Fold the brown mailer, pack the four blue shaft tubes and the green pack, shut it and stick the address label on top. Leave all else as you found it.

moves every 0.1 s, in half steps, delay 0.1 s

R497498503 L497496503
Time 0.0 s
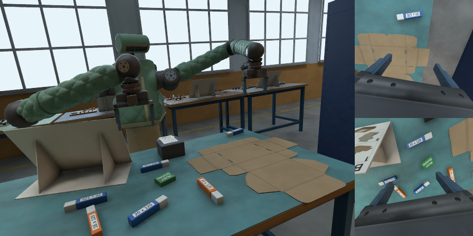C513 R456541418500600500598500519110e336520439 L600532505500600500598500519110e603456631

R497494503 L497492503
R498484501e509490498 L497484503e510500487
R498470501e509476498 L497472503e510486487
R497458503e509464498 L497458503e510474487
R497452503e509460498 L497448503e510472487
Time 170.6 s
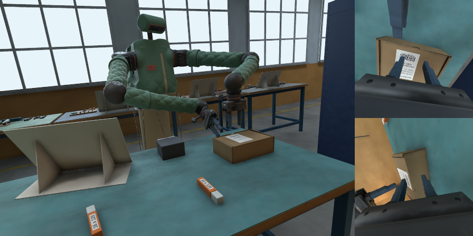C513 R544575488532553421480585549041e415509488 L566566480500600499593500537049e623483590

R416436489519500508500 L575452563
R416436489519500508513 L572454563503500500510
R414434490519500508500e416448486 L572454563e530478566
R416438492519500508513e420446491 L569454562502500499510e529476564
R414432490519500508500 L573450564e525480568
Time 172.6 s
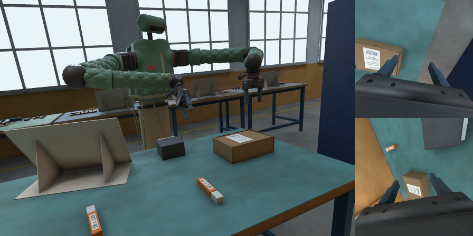C513 R508548485524577440471564571080e376486482 L599546508500600500593500537080e639472627

hold
hold
hold
hold
hold
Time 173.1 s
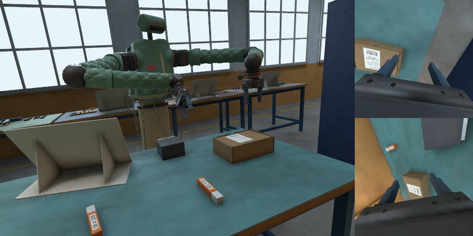C513 R508548485524577440471564571080e376486482 L599545508500600500593500537080e640472627

hold
hold
hold
hold
hold
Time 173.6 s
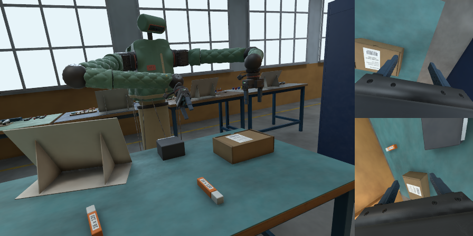C513 R508548485524577440471564571080e376486482 L599545508500600500593500537080e639472627

done
